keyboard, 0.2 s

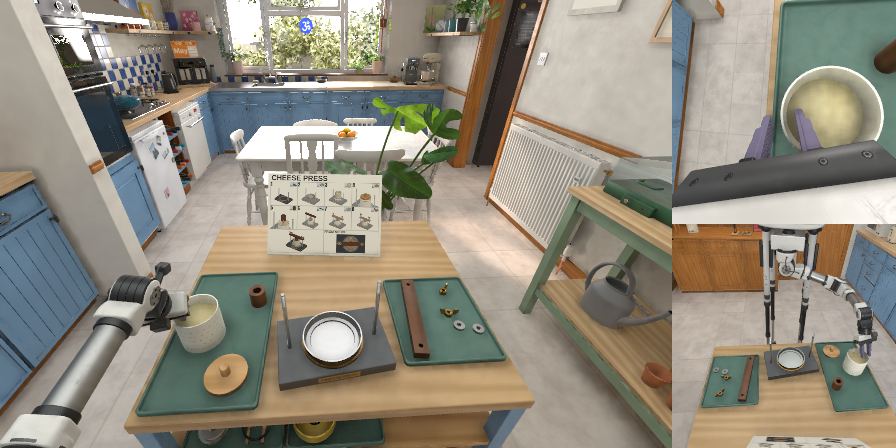R -408 596 500, -16 87 47, 95 0 32, 31. Base. Camera 690, 0 53 85, 100 0 0

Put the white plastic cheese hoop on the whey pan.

> x31
